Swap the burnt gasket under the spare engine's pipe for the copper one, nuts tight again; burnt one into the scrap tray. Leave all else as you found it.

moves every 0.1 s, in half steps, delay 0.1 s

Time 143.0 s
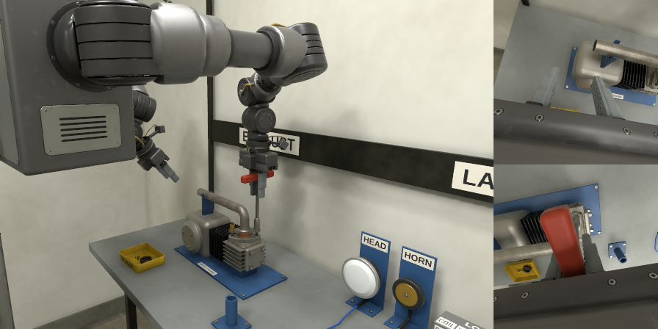C513 R513580492500600500553500415022e531487439 L446578531549577541563500423048e402489555

R500500500500620500500e500504500
R500500500500618500500e499496502
R500500500500620500500e502498501
R500500500500614500500
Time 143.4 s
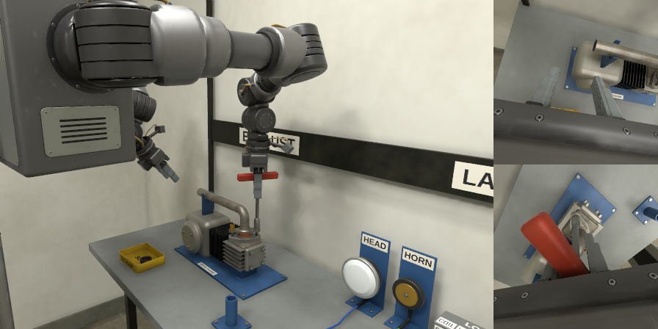C513 R513580492500600500482500402028e531486439 L446578531549577541563500423048e402489555

R500500500500580500500
hold
hold
hold
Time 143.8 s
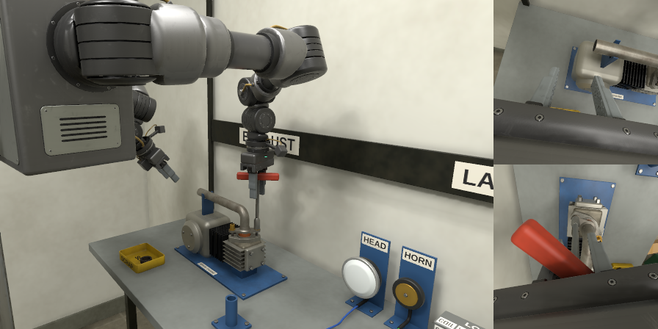C513 R513580492500600500446500416034e531488439 L446578531549577541563500423048e402489555

hold
hold
R503502499
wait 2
R503502499500476500500
R503502499500442500500
R503502499500418500500
